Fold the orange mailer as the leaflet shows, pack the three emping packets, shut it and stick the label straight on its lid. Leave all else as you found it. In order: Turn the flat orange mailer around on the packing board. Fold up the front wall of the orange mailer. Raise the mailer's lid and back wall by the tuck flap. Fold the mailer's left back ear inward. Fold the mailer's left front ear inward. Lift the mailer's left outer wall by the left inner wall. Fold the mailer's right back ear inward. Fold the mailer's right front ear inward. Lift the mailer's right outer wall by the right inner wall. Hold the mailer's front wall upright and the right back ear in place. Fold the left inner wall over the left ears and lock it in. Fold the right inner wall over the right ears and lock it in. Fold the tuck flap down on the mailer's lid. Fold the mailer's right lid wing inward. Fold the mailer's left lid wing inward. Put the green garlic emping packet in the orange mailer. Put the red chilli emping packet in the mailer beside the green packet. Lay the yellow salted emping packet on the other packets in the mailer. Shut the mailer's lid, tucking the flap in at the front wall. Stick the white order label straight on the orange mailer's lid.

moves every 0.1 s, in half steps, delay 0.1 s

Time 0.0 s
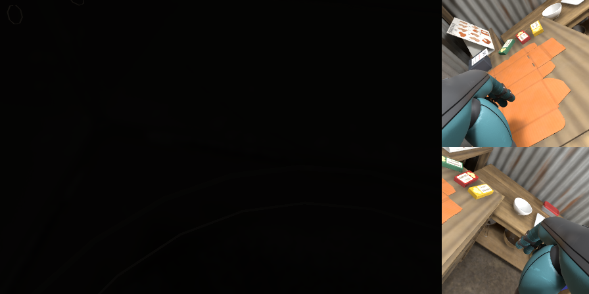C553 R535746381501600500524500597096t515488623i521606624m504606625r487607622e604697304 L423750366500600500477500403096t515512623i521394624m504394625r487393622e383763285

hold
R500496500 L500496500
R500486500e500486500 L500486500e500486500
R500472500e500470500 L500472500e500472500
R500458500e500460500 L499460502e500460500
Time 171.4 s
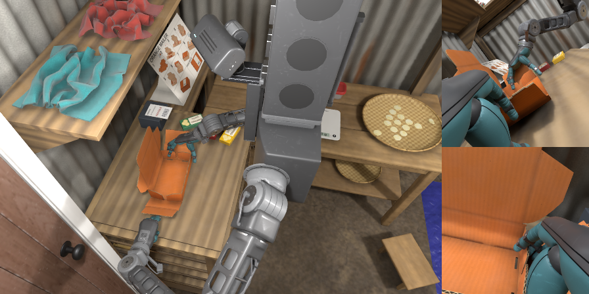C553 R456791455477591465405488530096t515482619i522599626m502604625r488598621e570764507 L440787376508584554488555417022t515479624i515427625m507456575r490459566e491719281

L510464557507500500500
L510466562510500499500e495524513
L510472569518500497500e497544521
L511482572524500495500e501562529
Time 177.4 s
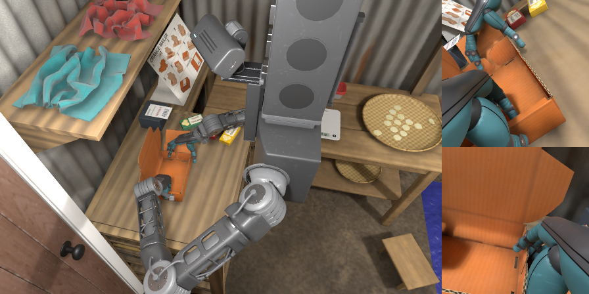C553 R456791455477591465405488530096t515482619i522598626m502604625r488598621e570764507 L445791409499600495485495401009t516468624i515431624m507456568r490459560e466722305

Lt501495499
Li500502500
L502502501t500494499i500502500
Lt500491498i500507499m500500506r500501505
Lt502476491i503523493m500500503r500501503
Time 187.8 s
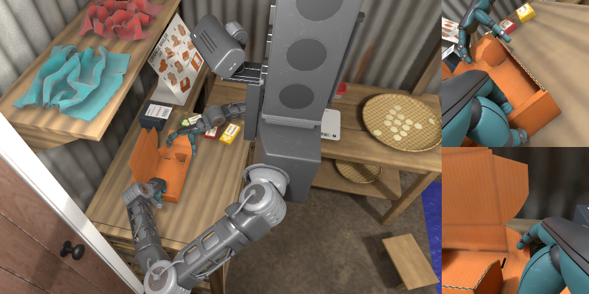C553 R456789462470578444406487532096t515485622i520604623m503612623r488609621e579758513 L439792406500600500471500404000t517461624i516442624m507453562r490456556e466723306

R510518483490500501500i498521491m504475502
R510508476i498522490
R508504470498500499500i497522489m504475502
R506502466m504474502
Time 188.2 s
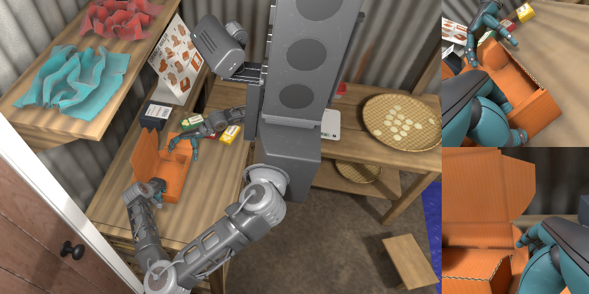C553 R458791457469575442406487533096t515485622i523608623m503611623r488609621e581760509 L439792406500600499470499404000t517461624i516442624m507453562r490456556e466723306

R502502466m505473502
R500504469i494517490
R500504481i493516490m507473502
Ri491515491m507473503
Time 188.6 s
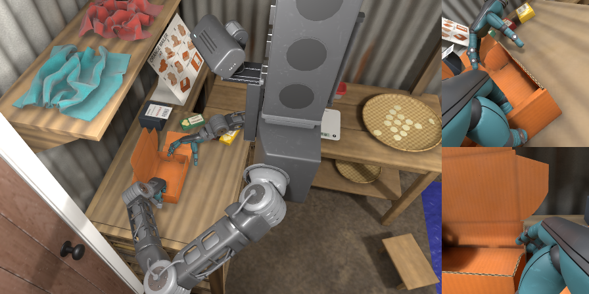C553 R458791452468575442407486533096t515485622i525611622m501610623r488609621e582762503 L439792406500600499470499404000t517461624i516442624m507453562r490456556e466722306

hold
Ri490513493m507472503
Ri489512493m508472502 Lt500489496i501507497m500501501
Ri488511494m508472502 L502502501t500498500i500501500m500500501
Ri488511494 Lt500502500i500498500
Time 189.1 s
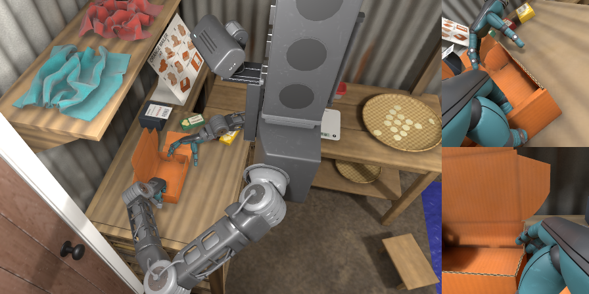C553 R458791452468575443407486533096t515485622i525610622m501609624r488609621e582762503 L439792406500600499470499404000t517462624i516442624m507453562r490456556e466723306

Ri487510494m509472502 Lt500503500i500496500
Ri486510494 Lt500511499i500491500m500500502r500501501
Lt499515500i499489501m500501505r500502505
Ri485510493m510474501 L501502498t498511500i499493501m499502508r500501505
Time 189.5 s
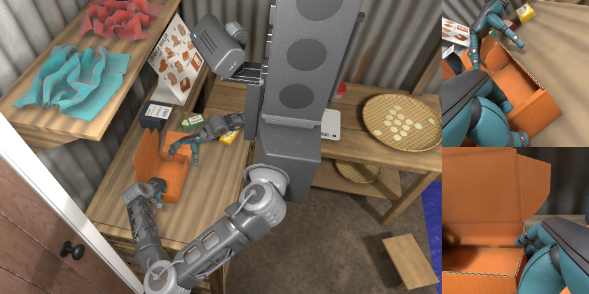C553 R458791452468575443407486533096t515485622i525608623m501607625r488609621e582763503 L439792406500600500471500404011t517469624i516435624m507453562r490457557e466723306

Ri484511493 Li499497501m499503512r500501505
Lm499502510r500501505
Ri483512493m511474501 L503504499i500499500m500502512
Ri482511493 L503500499m500500511r500501503
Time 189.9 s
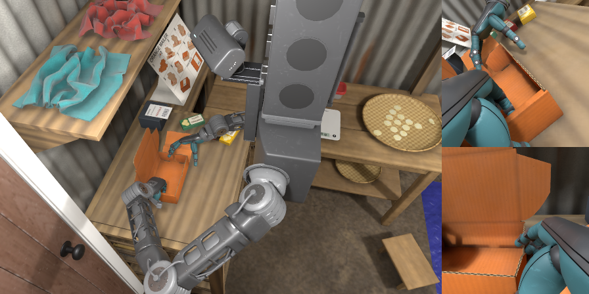C553 R458791452468576443407486533096t515485622i524608624m501607625r488609621e582762503 L439791406500600500471500404019t515478624i515429625m506458569r490459564e466722305

Rm511475501 L503496499m500499511
Ri481511492m512475501 L503488502m499497509
Ri480511492 L503476502m499495508e494484499
Rm513475501 L500458500m500496504
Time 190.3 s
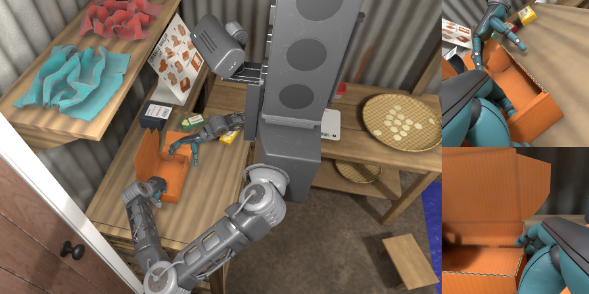C553 R458791452468576443407486533096t515485622i524607623m502607625r488609621e582763503 L439788406500600500471500404020t515478624i515428625m506458580r490460566e466721305

Ri480511492 L498438499m500497502
Ri480511492m512477500 L501440510m500500499
Rm511478500 L504474537498496499500m500501497
Ri480510492m511479500 L505512559497492501500m500502496
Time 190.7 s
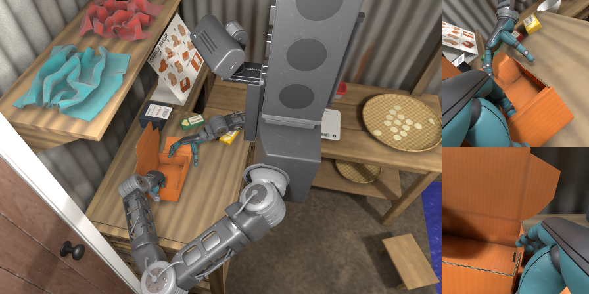C553 R458791452469575442406486533096t515485622i522608623m504606625r488609621e581763504 L439778407500600500471500404022t515478624i515428625m506454582r490460566e465717304

L504538560500490500500m500502498
Rm512480500 L504552551500490500500t499495500m500502497
Ri480508492m512480500 L501562545503490499500t499490500m500502497e492526537
Ri483501496m510494500 L500562535504492500500t499490499m500501498e496524530
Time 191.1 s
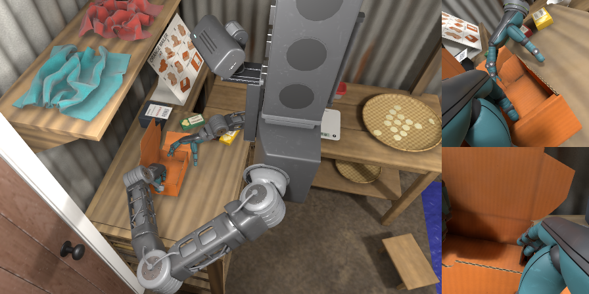C553 R458791452469575442407486533096t515485622i516618618m508589625r488610621e581762504 L440785419500600498478498402025t515482625i515429625m506456578r490460566e460722315

Ri498496502m502512500r500499500 L500552516t500492499m500500498
Ri504493503m497517499 L500540504502498501500t500493499
Ri505491505m496517499r500499500 L500532500m500500498
L500528500m500500499
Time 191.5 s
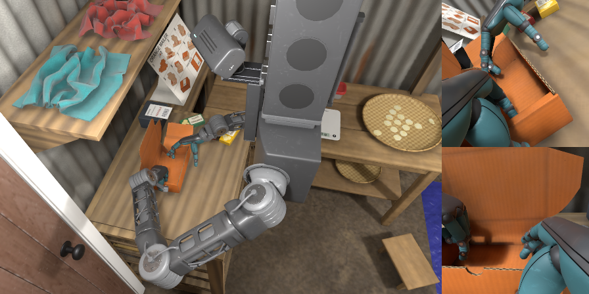C553 R458791452469575441406487533096t515485622i519612621m506601625r487609620e581762504 L439795422500600500481500402020t515477624i515429625m506456575r490460566e461726318

Ri502497501m497506499 L501528498
Rm498504499 L502524497
hold
Rm500504499 L501522494i499498501r500501501
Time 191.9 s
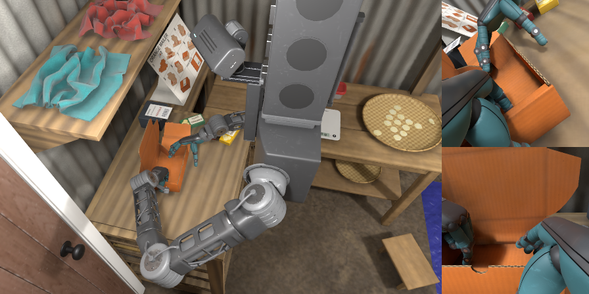C553 R458791452470575441406487533096t515485622i521604625m503607625r487609620e581762504 L439797423500600501481501402020t515479625i516431624m506456574r490459565e461727318

Ri500504498 Li499499501
Lt500491499i500503500m500500499r500501499
R500496504m501503498 Lm500500498
R502488513 Lt500498500i499497501m500500499
R504476525e499484532 Lt500507500i499489501m500500501r500501501
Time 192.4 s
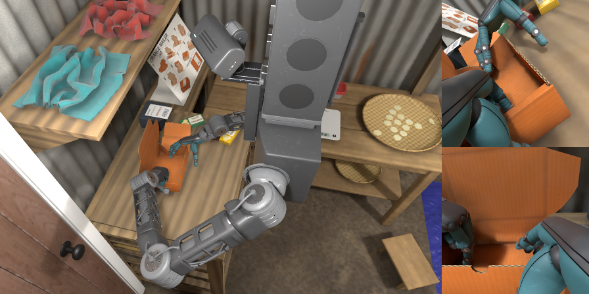C553 R458791452470575441406488533096t515485622i521604625m504608624r487609620e581762505 L439797423500600501481501402020t515479625i516431624m506456572r490459565e461727318

R505460538 Lt500511500i499485501
R507448546m500501500 L501520494t500511499i499483501
R504436549 L502514497t500506499i499480501m500500501
R502442540m500499501 L504508498t500502500i499477501r500501502
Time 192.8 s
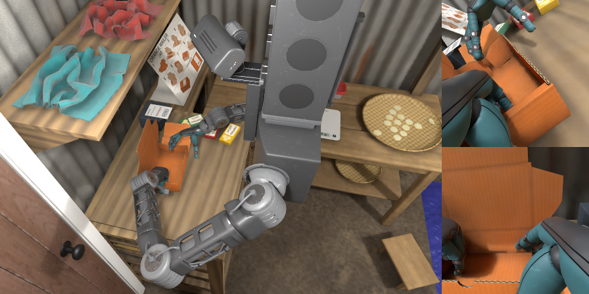C553 R459784459469575441406487533096t515485622i521604625m504610623r487609620e582757513 L439798423500600501480501402031t515489625i516430624m506456574r490459565e461727318

R501466522m500498501 L504504498i499477500
L504500493i499483499
L503500483i499497500r500501502
L500500472i500508501
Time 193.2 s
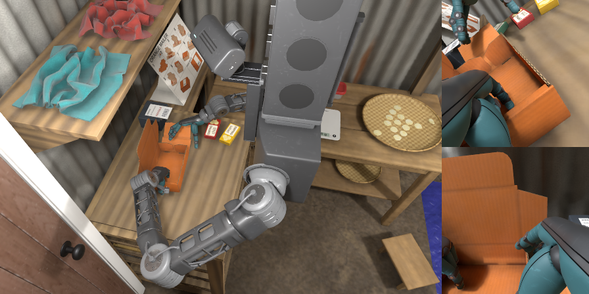C553 R459776465470575441406488533096t515485622i521604625m505609624r487609620e581753519 L440797423500600500481500402046t515491625i515404624m506456574r490460566e461727317

L501502463i500511501
L501502459
L502502457i500503500
L501502459
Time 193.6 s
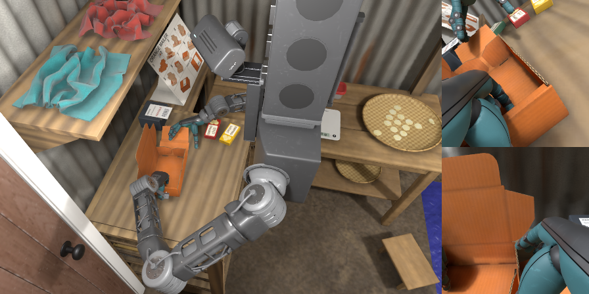C553 R459776465470575441406488533096t515485622i521604625m505609624r487609620e581753519 L440797415500600500481500402040t515491625i515415625m506456574r490460566e464726311

L502502469
L502502480
L502500492r500500501e499490495
L502490501e496490500
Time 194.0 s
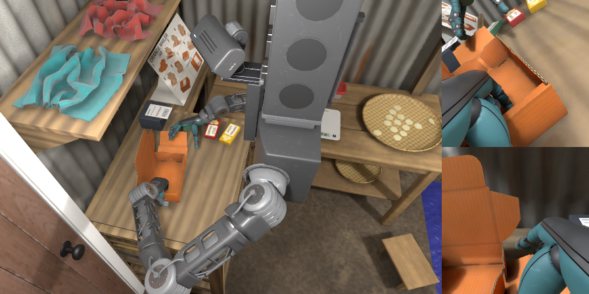C553 R459776465470575441406488533096t515485622i521604625m505609624r487609620e581753519 L440797409500600500481500402040t515491625i515415625m506456574r490460566e466724307

L501472503
L500452504r500500499
L499434502
L498424503
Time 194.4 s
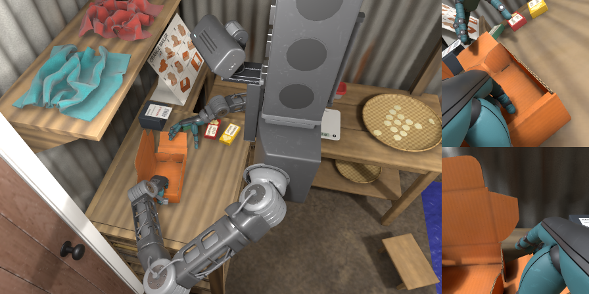C553 R459776465470575441406488533096t515485622i521604625m505609624r487609620e581753519 L441790410500600500481500402040t515491625i515415625m506456574r490460567e465721306

L499428506
L500440516
L500456528e482482519
L499472532
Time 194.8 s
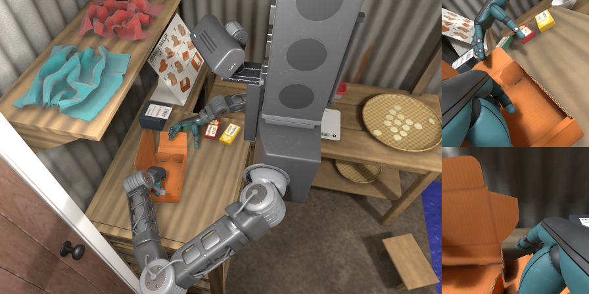C553 R459776465470575441406488533096t515485622i521604625m505609624r487609620e581753519 L440776412500600500481500402040t515491625i515415625m506456574r490460566e463716307

L499488521
hold
hold
hold
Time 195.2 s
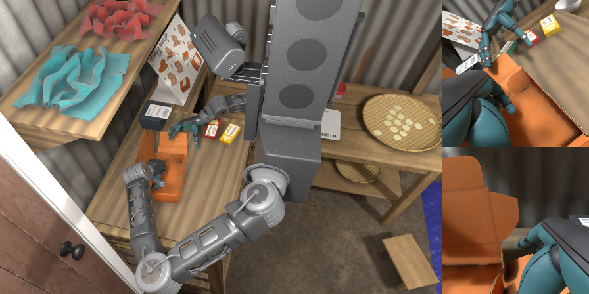C553 R459776465470575441406488533096t515485622i521604625m505609624r487609620e581753519 L440773416500600500481500402040t515491625i515415625m506456574r490460566e461716309

hold
R498500499
R498498499
hold
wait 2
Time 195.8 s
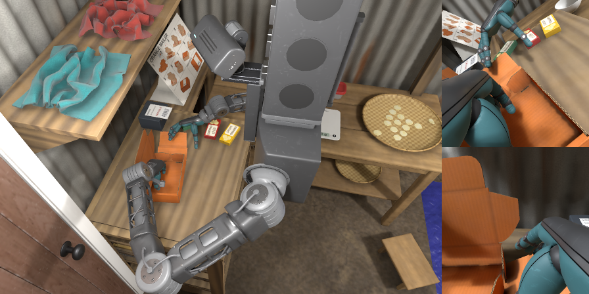C553 R459776464470575441406488533096t515485622i521604625m505609624r487609620e581753519 L440773416500600500481500402040t515491625i515415625m506456574r490460566e461716309

Ri500504498
Rt500501500i498504498m499487500r500495501
Rt500501501i496503499m500462492r500469500
Rt500502501i495502499m501444470r501439477
Rm502453458r503442451
Rm502476463r506469453
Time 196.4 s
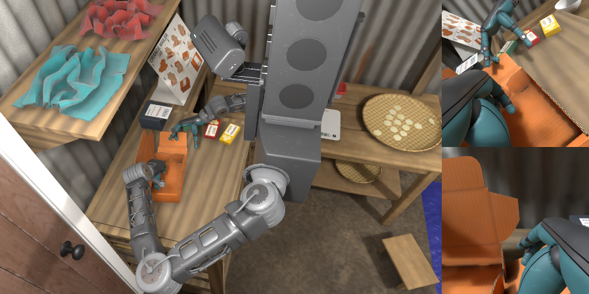C553 R459776464470575441406488533085t515486622i517606624m504567613r484571617e581753519 L440773416500600500481500402040t515491625i515415625m506456574r490460566e461716309

Ri499500500r502493474
Rm500499492r500499492
Rm500500497r500500495
Rr499501496
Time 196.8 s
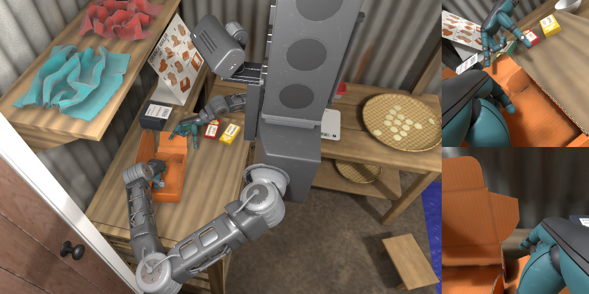C553 R459776464470575441406488533072t515488623i515606624m506544576r491540570e581753519 L440773416500600500481500402040t515491625i515415625m506456574r490460566e461716309

Rm500500499e506514478
Rr500500499e511528458
Re513532447
Re511530446
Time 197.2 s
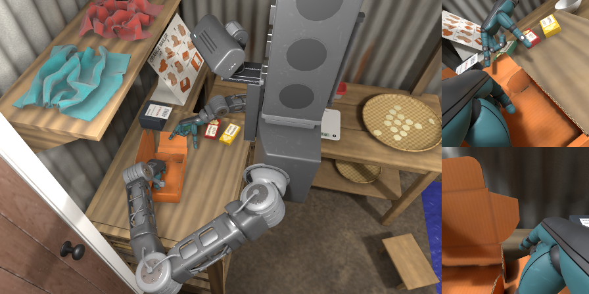C553 R459776464470575441406488533072t515488623i515606624m506544574r490540566e583757512 L440774416500600500481500402040t515491625i515415625m506456574r490460566e461716309

R499500502502498501500t500507502i500494502e508522456 L499504502500498500500t500494500i500508500
R498502511504490505500t500512502i500489502 L499524509500494500500t500490500i500512500
R498502520508482507500t500511501i500488501 L500544516500492500500t500490500i500511500
R496502526511476509500t500510500i500489500 L498556522500490500500t500492500i500505500
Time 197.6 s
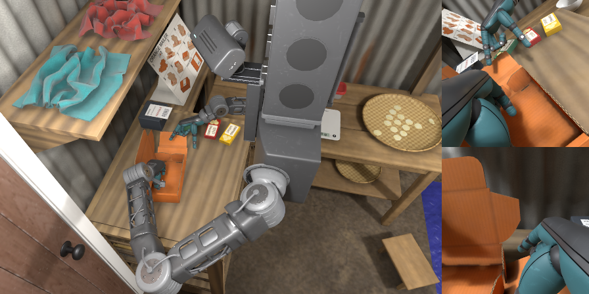C553 R459776466471575441405485528058t515497625i515596626m506544574r490540566e583757511 L440777417500600500484500401028t515484625i515424625m506456574r490460566e461718310

R495502527512474512500t500509499i500490499 L497560521500488500500t500497500i500503500
R496502530513470513500t500510500i500489500 L498560520500488500500t500501500i500501500
R498502531513468513500t500511500i500488500 L497554517500490500500t501494499i501509499m500500499r500499499
R496502530513468513500t500511500i500488500 L497546510t500498500i500501500m500501500r500499500
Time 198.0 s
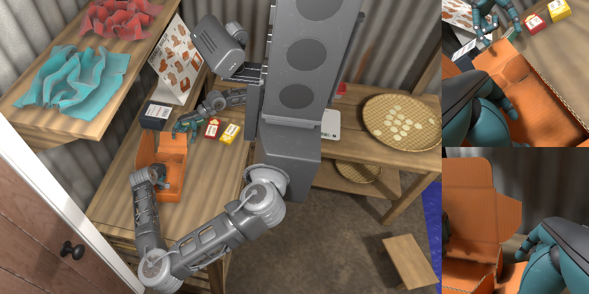C553 R459777471475578443403477510042t515507624i515584625m506544574r490540566e580748525 L440788421501600500491500400022t515479625i515428625m506456574r490460566e461722313

R495502532513470513500t500510500i500495500e464420569 L499540502t501491499i501507499m500500499r500500499e502512508
R494504534512470512500t500498500e470448543 L500534500t500502500i500497500m500500501r500500501e501508505
R494504534512468512500t500503499i500493499m500500499r500500499 L498526499
R496504530512468514500t500504500i500497500m501500500r499500500 L500524500
